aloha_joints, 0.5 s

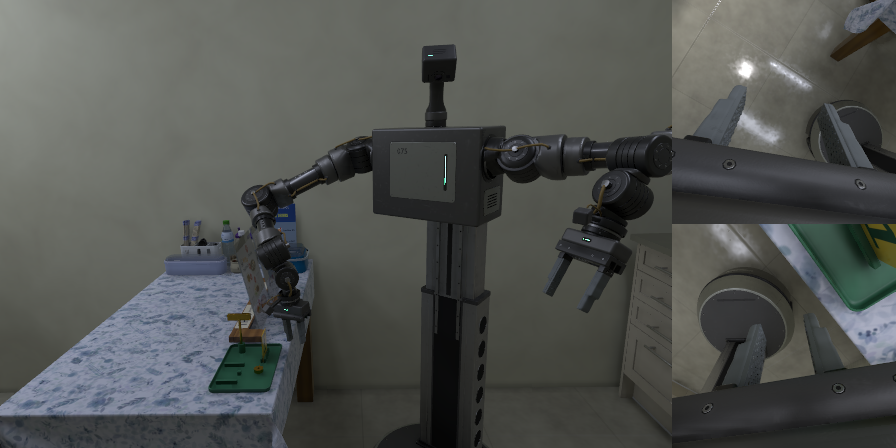R joints 63 40 -102 98 -62 -18 134, 408 -273 60, -8 6 -100, 18 -98 -7, 38. L joints 30 95 -27 125 -59 4 -87, 423 469 381, 43 -27 -86, -52 -85 0, 70. Torso joints 901. Base. Camera 1266 643 705, -74 -64 -23, -65 76 -3
[0.515, 1.661, -0.474, 2.177, -1.028, 0.075, -1.514, 0.64, 1.101, 0.697, -1.787, 1.707, -1.088, -0.322, 2.334, 0.35, 0.901, 0.000, 0.000, 0.000]

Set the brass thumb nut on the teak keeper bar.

[0.514, 1.662, -0.477, 2.176, -1.022, 0.075, -1.516, 0.64, 1.236, 0.434, -1.886, 1.187, -1.147, -0.064, 1.809, 0.35, 0.901, 0.000, 0.000, 0.000]
